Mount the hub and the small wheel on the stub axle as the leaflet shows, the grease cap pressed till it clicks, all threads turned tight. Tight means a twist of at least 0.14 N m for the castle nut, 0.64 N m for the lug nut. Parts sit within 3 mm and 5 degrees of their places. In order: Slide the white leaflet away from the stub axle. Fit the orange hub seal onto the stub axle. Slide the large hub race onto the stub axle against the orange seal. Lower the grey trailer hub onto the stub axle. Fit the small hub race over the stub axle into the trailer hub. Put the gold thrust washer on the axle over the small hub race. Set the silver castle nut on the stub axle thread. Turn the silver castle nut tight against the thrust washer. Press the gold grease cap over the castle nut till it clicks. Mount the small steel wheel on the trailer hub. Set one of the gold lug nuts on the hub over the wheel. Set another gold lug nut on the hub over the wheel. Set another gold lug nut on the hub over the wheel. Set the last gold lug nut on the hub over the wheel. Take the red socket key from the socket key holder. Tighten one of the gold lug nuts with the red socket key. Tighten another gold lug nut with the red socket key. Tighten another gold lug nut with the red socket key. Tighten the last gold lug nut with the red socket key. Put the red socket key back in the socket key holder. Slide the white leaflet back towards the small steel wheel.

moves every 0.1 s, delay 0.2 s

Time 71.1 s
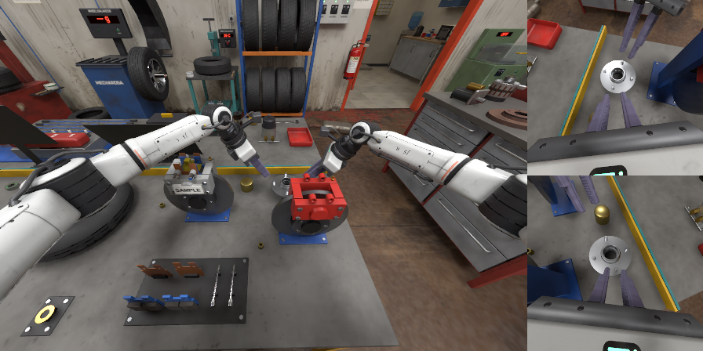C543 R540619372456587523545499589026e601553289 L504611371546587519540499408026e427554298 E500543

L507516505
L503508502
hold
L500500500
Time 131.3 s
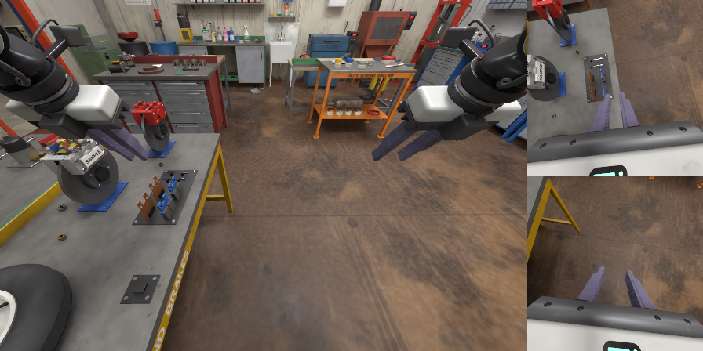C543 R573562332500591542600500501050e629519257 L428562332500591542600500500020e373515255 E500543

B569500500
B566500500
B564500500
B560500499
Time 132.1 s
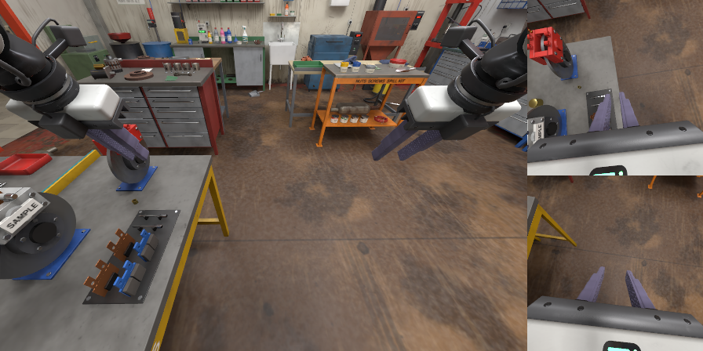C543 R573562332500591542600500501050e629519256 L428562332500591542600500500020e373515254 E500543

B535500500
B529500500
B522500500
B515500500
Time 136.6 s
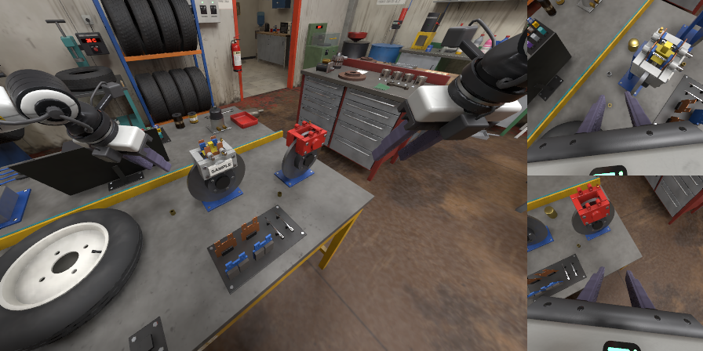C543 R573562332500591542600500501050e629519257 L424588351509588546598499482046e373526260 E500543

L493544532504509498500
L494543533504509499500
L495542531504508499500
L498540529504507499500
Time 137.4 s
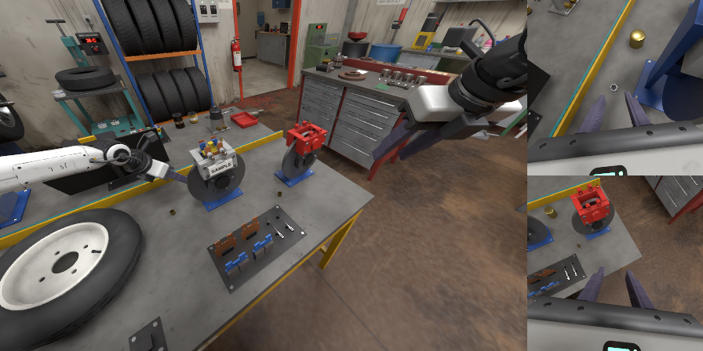C543 R573562332500591542600500501050e629519257 L420623376523583550592499460046e383541275 E500543

L502507505
hold
hold
hold
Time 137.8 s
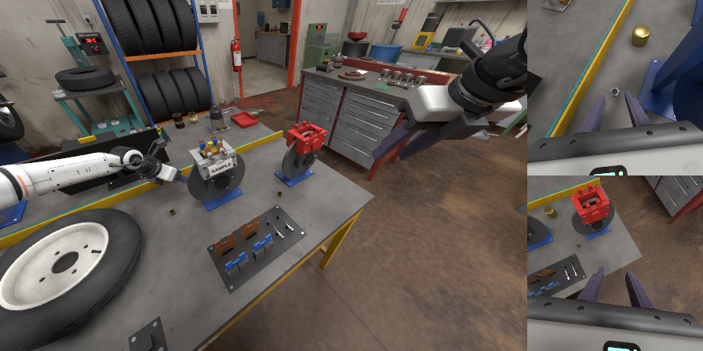C543 R573562332500591542600500501050e629519257 L422630380523583551592499460046e387546279 E500543

hold
L501500501500498500500e502496503
L501501502500495500500e504492505
L503503504500491500500e506494506
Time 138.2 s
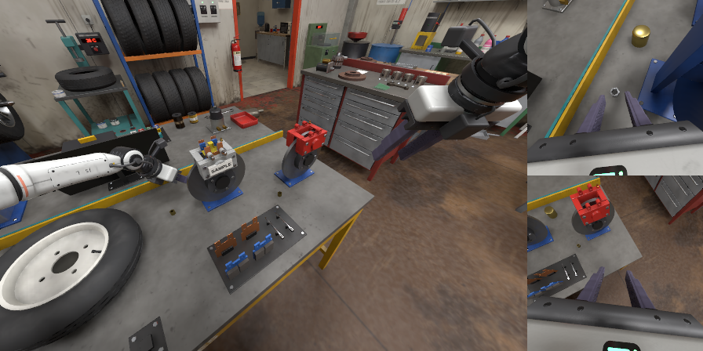C543 R573562332500591542600500501050e629519257 L422630380522583551592500460046e387546279 E500543

L503505505500489501500
L504511508500493501500
L504516511500497500500
L503517511
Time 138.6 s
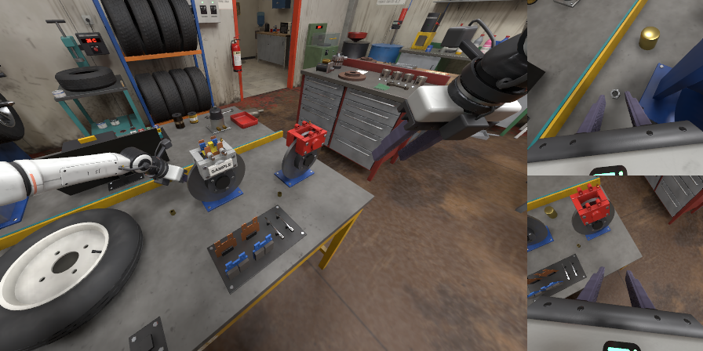C543 R573562332500591542600500501050e629519257 L423633383515583554596500473046e391544283 E500543

L502513509
L501507504
hold
L500500500
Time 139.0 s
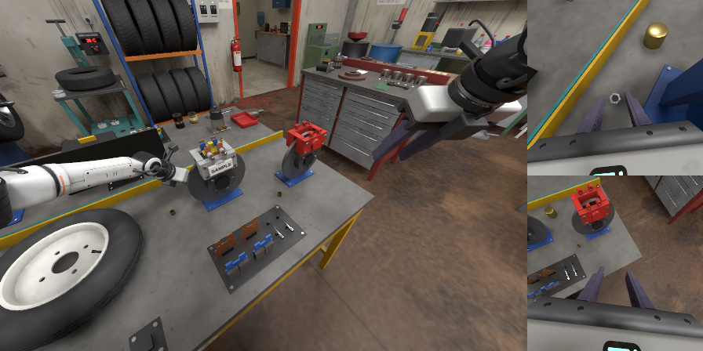C543 R573562332500591542600500501050e629519257 L424639387515583554596500474046e396549286 E500543

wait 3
L500500500500500500460
L500500500500500500460
L500500500500500500460
hold
hold
L500500500500500500468
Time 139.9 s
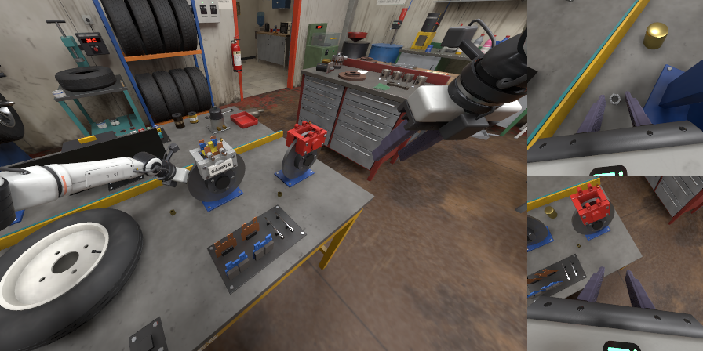C543 R573562332500591542600500501050e629519257 L424639387515583554596500474043e396549286 E500543

hold
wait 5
L500494498
L499486496
L498474493
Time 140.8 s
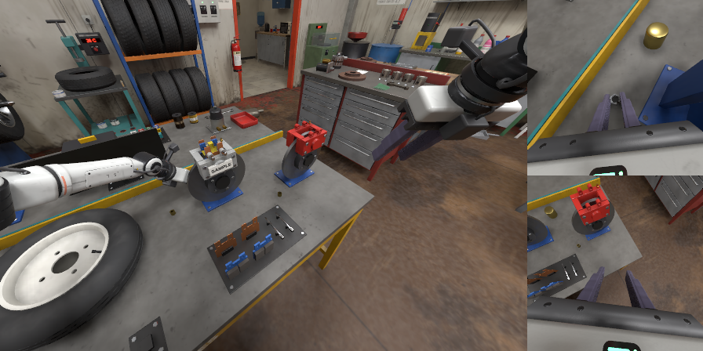C543 R573562332500591542600500501050e629519257 L424639386515583554596500474023e395548285 E500543

L498463489
L498455485500498500500
L500452482500496500500
L502452480499496500500e485471484
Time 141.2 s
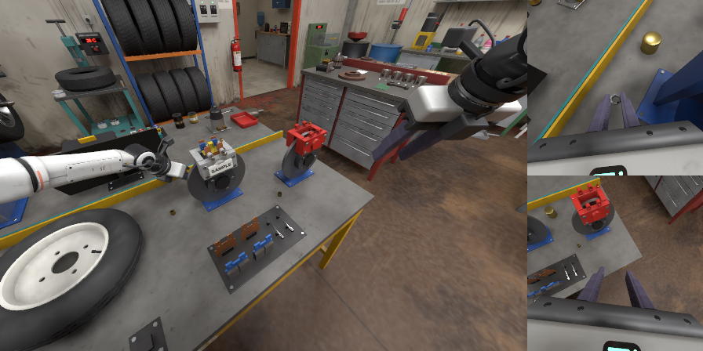C543 R573562332500591542600500501050e629519256 L424628384514583554596500474023e390542282 E500543

L502453479499496500500
L503456474499495500500
L503463468500495500500
L504478459500495500500
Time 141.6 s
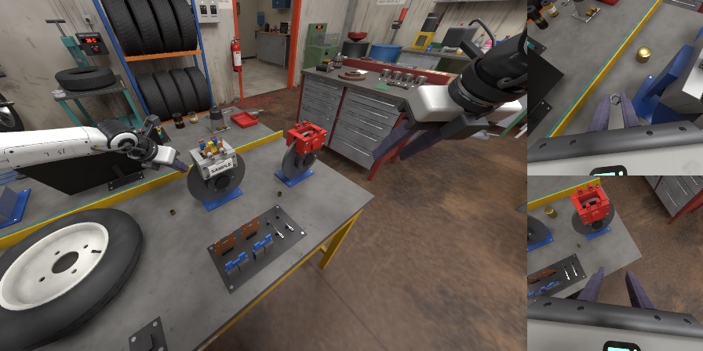C543 R573562332500591542600500501050e629519257 L424606375511583555598501480023e383529274 E500543

L505492451499495499500
L505496448499494500500e483500472
L505494449499493500500e487499475
L505489454499493500500e489501478
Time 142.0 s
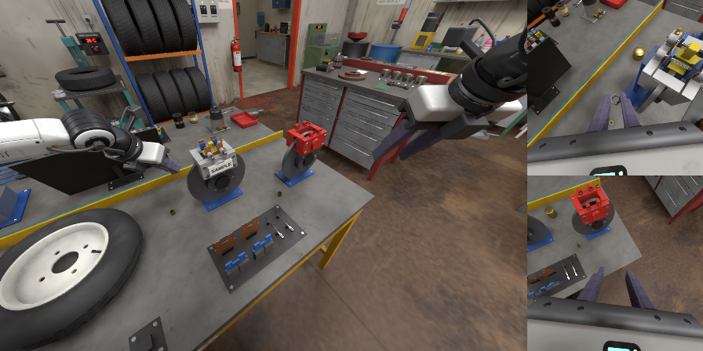C543 R573562332500591542600500501050e629519257 L426596357507583556599500487023e375526262 E500543

L504485461499494500500e492501482
L502487473499495500500e495499488
L501492484499497500500e498497493
L501496492e499499497
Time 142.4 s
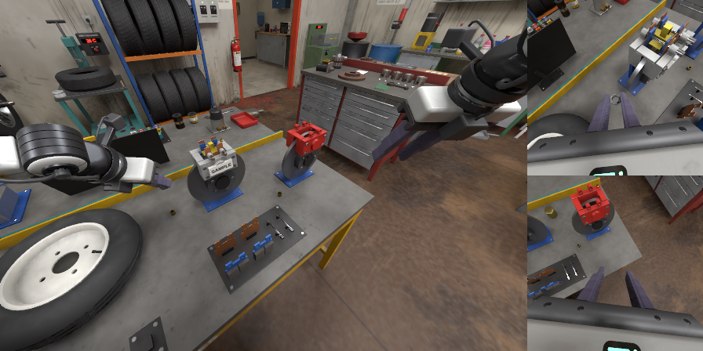C543 R573562332500591542600500501050e629519257 L428591337501582557600501497023e369527252 E500543

hold
hold
hold
B500500501
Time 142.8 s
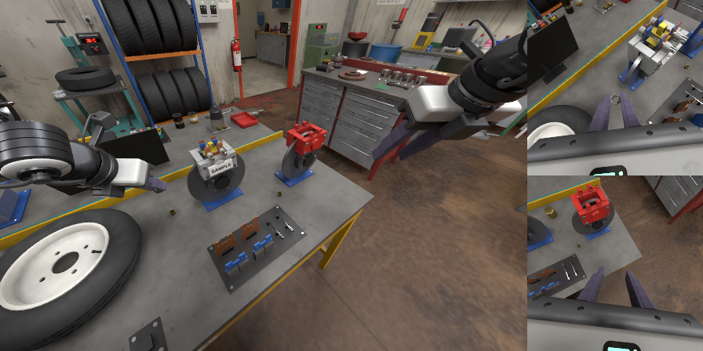C543 R573562332500591542600500501050e629519257 L428589333499583556600501500023e369526250 E500543

B499500509
B497500524
B494500541
R498499500 L498500499 B493500554
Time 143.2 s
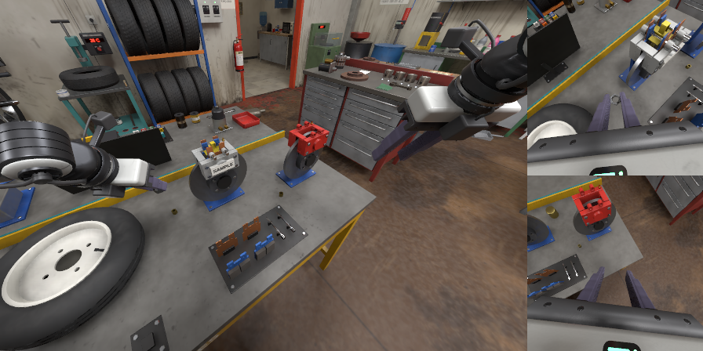C543 R573562332500591542600500501050e629519256 L428589333499583556600501500023e368526250 E500543

B492499562
L499500500500499500500 B491499565
B491500563
R500500500 B493500556
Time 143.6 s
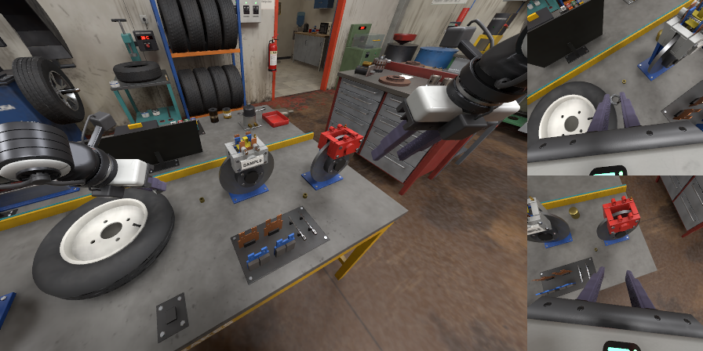C543 R573562332500591542600500501050e629519257 L428589333499583556600500501023e369526250 E500543

B495500545
B496500530
R502500500 L502500500 B499500513
R502500499 L502500500 B506500510
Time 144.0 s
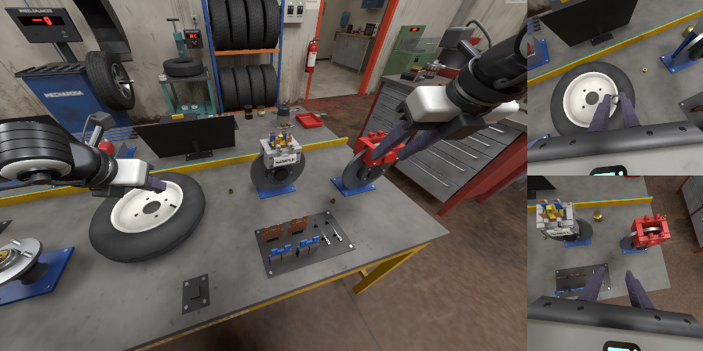C543 R573562333500591542600500501050e630519256 L428589333499583556600500501023e369526251 E500543

B519500524
R499501502 B531501542
L498502502 B540502554
R498501502 L498501501 B544502559
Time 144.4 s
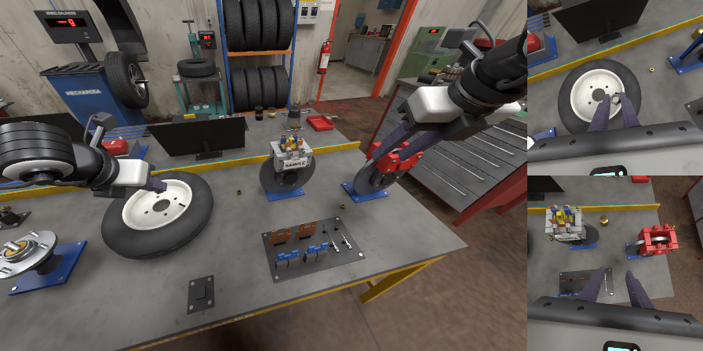C543 R573562332500590543600500501050e629519257 L428589333499583556600501501023e368526251 E500543

R499500500 B542502556
B534502547
B522501531
B509500513
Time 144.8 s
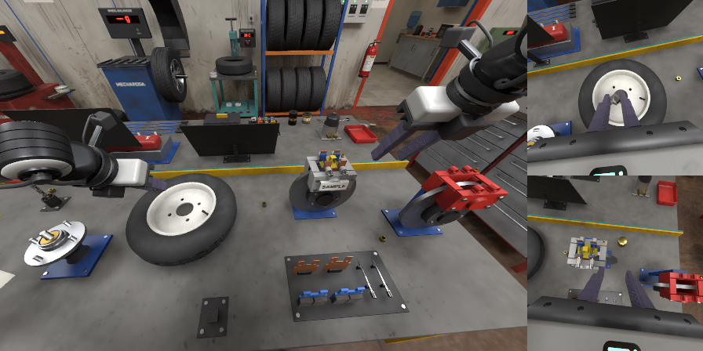C543 R573562332500591542600500501050e629519256 L428589333499583556600500501023e369526249 E500543

R502498497 L502498498
hold
hold
L500501501500501500500
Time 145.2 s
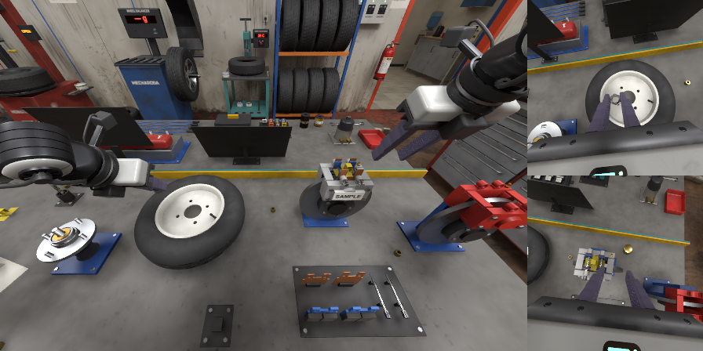C543 R573562332500591542600500501050e629519257 L428589333499583556600501501023e369526250 E500543

R500501500
hold
hold
hold
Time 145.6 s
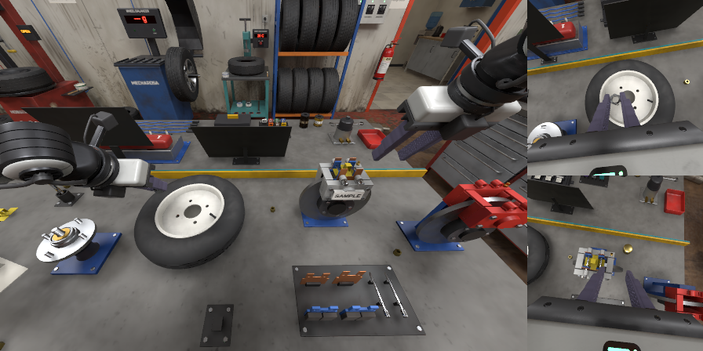C543 R573562332500591542600500501050e629519257 L428589333499583556600501500023e369526250 E500543

L496500499500498500500
L491500497500495500500
L484501495500491500500
L477502493500487500500
L471502492500484500500
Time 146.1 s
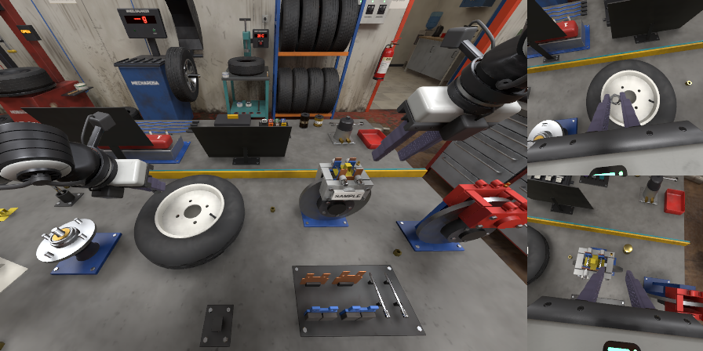C543 R573562332500591542600500501050e629519257 L425589332496583556600501505023e368527249 E500543

L468502491500483500500
L468502490500482500500
L468502489500482501500
L468502489500482501500
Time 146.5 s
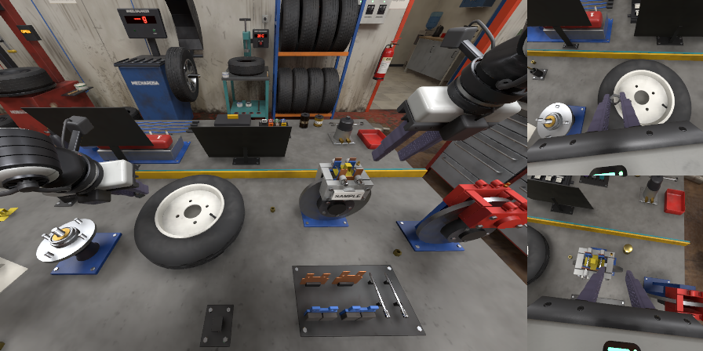C543 R573562332500591542600500501050e629519257 L414590329485583554597500526023e366529245 E500543

L468502490500482500500
L468502489500481500500
L468502489500481500500
L468502489500482500500
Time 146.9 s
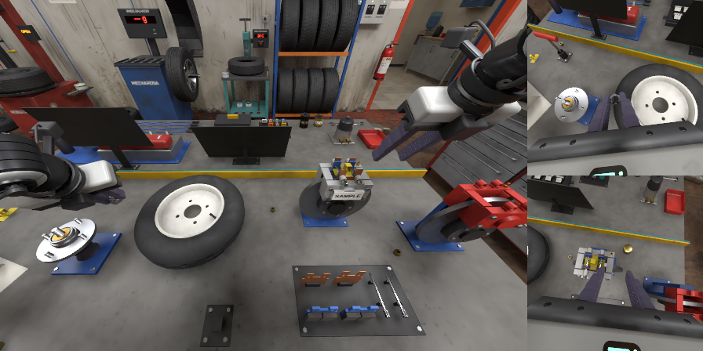C543 R573562332500591542600500501050e629519257 L400591324471583548586500552023e365532240 E500543

L468501489499482500500
L468502489499482501500
L469502489500482501500
L469502488500482500500
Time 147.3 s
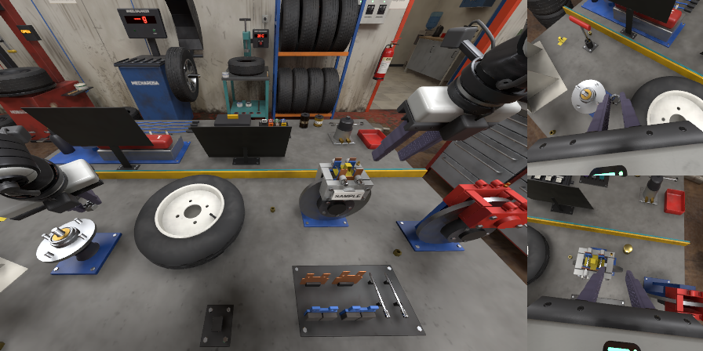C543 R573562332500591542600500501050e629519257 L386591319459583538568500574023e364534237 E500543

L469502488500482500500
L470502488500483501500
L472503489500483501500
L478510491500487500500
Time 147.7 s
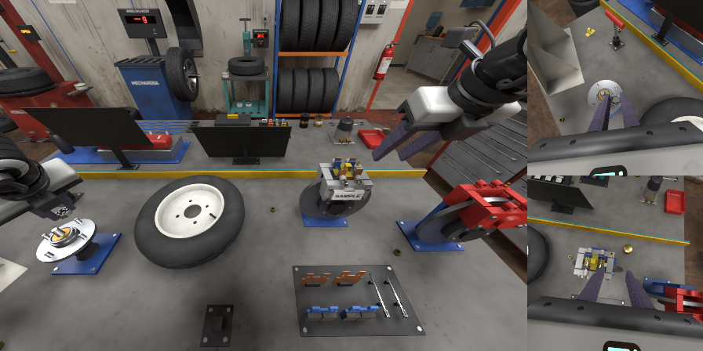C543 R573562332500591542600500501050e629519257 L370593313449583523542500591023e364535234 E500543

L485516494500491500500
L492517497
L498514500
L500508500
